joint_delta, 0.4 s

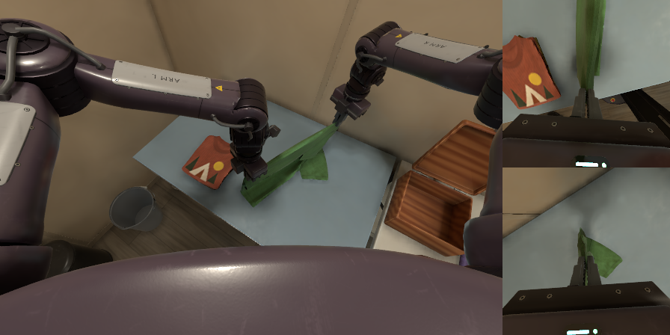R joints 97 36 -119 58 -68 18 -7, 614 -338 976, 4 2 -100, -85 -52 -4, 4. L joints 98 10 -110 100 -70 3 122, 411 -9 976, 2 1 -100, -85 -53 -2, 3. Torso joints 822. Base. Camera 125 -5 1516, 50 -2 -86, -5 -100 0

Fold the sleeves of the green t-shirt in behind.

R485571514580547456512497 L474472489503508461531497 B500500500
